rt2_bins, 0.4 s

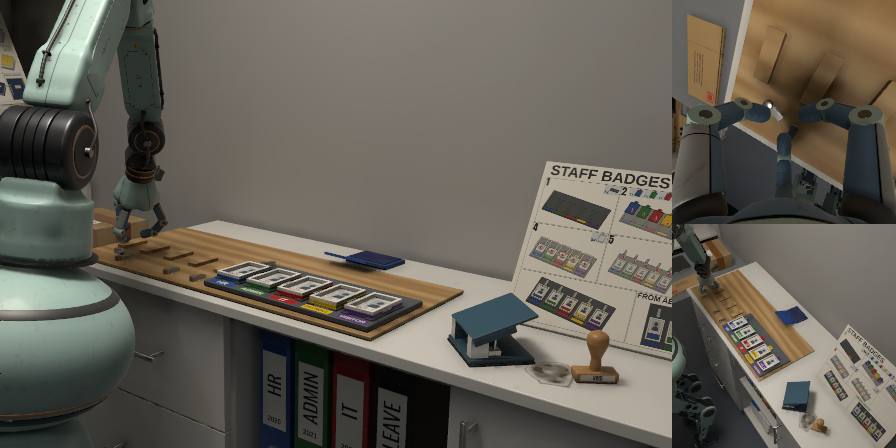R 357 294 51, 11 37 -92, -11 -92 -38, 34, tips 0 -25 133, 22 13 132, -21 13 133. Base. Camera -708 -1054 477, 78 58 -23, 60 -80 2

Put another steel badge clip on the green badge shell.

0 124 141 114 128 128 108 195 128 128 128 128 128 128 128 128 128 128 128 128
